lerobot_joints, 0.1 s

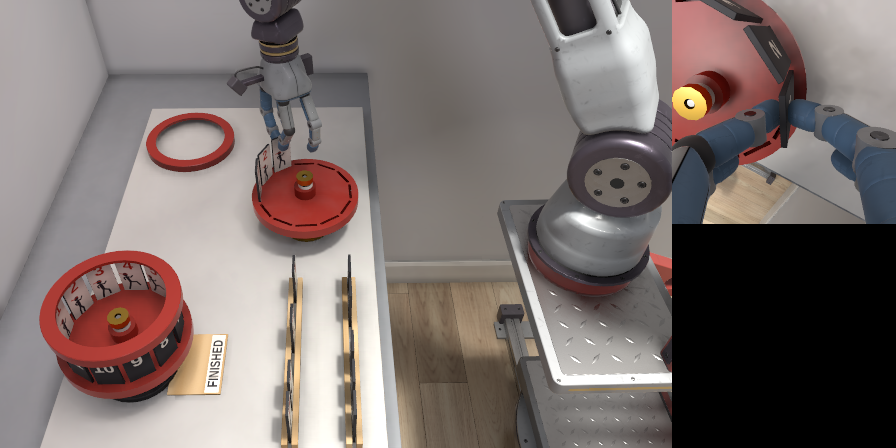R joints 27 27 108 4 50 29, 733 -217 161, -5 8 -100, 52 -85 -10, 0, tips 19 -7 147, 18 9 147, -18 41 147, -18 -41 146. Torso joints 411. Base. Camera 677 619 807, -2 -70 -72, -100 3 0
{"j1.pos": 27.1, "j2.pos": 27.0, "j3.pos": 108.3, "j4.pos": 3.7, "j5.pos": 49.5, "j6.pos": 29.0, "grip.pos": 0, "thumb_x.pos": 18.6, "thumb_y.pos": -6.8, "thumb_z.pos": 147.3, "index_x.pos": 18.4, "index_y.pos": 9.3, "index_z.pos": 146.5, "middle_x.pos": -18.4, "middle_y.pos": 41.2, "middle_z.pos": 146.6, "ring_x.pos": -18.4, "ring_y.pos": -40.8, "ring_z.pos": 146.4, "t1.pos": 411.0, "forward.pos": 0.0, "left.pos": 0.0, "turn_left.pos": 0.0}

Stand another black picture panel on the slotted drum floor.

{"j1.pos": 27.3, "j2.pos": 27.4, "j3.pos": 108.3, "j4.pos": 4.2, "j5.pos": 49.3, "j6.pos": 28.5, "grip.pos": 0, "thumb_x.pos": 18.3, "thumb_y.pos": -2.7, "thumb_z.pos": 145.8, "index_x.pos": 18.4, "index_y.pos": 3.3, "index_z.pos": 144.2, "middle_x.pos": -18.4, "middle_y.pos": 41.2, "middle_z.pos": 146.6, "ring_x.pos": -18.4, "ring_y.pos": -41.3, "ring_z.pos": 146.6, "t1.pos": 411.0, "forward.pos": 0.0, "left.pos": 0.1, "turn_left.pos": 0.0}
